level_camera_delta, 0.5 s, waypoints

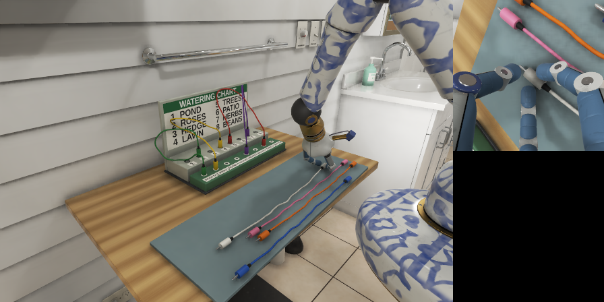R 306 410 806, 43 79 44, -55 61 -57, 20, tips 0 -18 147, 16 9 147, -16 9 146. Base. Camera 446, -1 42 91, 100 1 0

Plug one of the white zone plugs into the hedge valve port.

R502510504499495500501t500500500i500500500m500500500
